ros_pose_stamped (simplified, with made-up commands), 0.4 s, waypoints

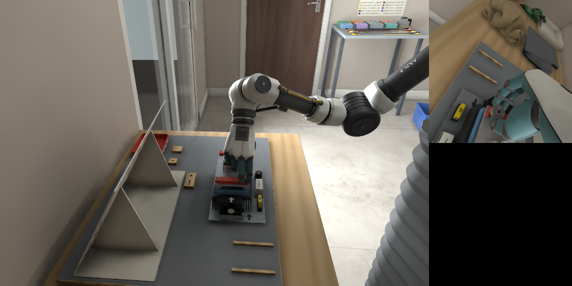R 504 -253 953, -1 0 -100, 35 94 0, 15, tips 16 31 124, 23 62 125, 6 62 125, -10 41 57, -22 41 52. Base. Camera 703 397 1466, -15 -84 -52, -98 19 -2
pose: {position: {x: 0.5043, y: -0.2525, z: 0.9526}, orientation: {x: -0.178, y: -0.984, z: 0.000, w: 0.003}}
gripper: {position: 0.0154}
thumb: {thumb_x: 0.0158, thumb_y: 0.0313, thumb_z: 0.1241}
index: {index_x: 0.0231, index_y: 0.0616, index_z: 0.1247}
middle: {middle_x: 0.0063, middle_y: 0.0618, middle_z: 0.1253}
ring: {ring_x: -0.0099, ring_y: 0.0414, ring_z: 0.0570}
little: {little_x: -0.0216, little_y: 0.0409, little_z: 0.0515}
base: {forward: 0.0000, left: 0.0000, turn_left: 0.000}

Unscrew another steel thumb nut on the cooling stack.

pose: {position: {x: 0.5048, y: -0.2527, z: 0.9527}, orientation: {x: -0.280, y: -0.960, z: 0.001, w: 0.004}}
gripper: {position: 0.0201}
thumb: {thumb_x: 0.0157, thumb_y: 0.0284, thumb_z: 0.1244}
index: {index_x: 0.0236, index_y: 0.0646, index_z: 0.1249}
middle: {middle_x: 0.0065, middle_y: 0.0645, middle_z: 0.1253}
ring: {ring_x: -0.0104, ring_y: 0.0411, ring_z: 0.0575}
little: {little_x: -0.0210, little_y: 0.0405, little_z: 0.0517}
